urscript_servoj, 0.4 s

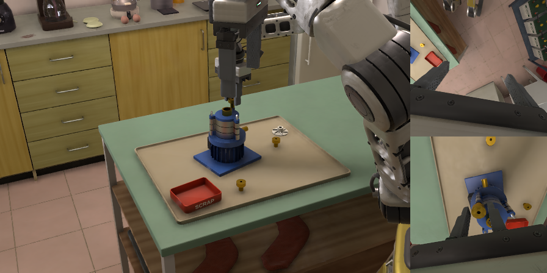R joints 114 44 -125 66 -67 81 136, 543 -360 192, 1 0 -100, -86 51 0, 34. L joints -11 144 50 82 -34 115 -144, 321 244 530, 0 0 -100, 0 100 0, 110. Torso joints 443. Base. Camera 110 899 804, 34 -81 -49, -93 -37 -3
servoj([1.9872, 0.7660, -2.1863, 1.1544, -1.1700, 1.4097, 2.3717]) # right
rq_move(176) # right
servoj([-0.1845, 2.5181, 0.8640, 1.4311, -0.6010, 2.0106, -2.5154]) # left
rq_move(0) # left
set_torso([0.443])
set_base([0.000, 0.000, 0.0000])

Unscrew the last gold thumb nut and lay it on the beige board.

servoj([2.0001, 0.7546, -2.2173, 1.1476, -1.1430, 1.4018, 2.8832]) # right
rq_move(207) # right
servoj([-0.1839, 2.5171, 0.8637, 1.4313, -0.6011, 2.0107, -2.5153]) # left
set_base([0.000, 0.000, -0.0001])
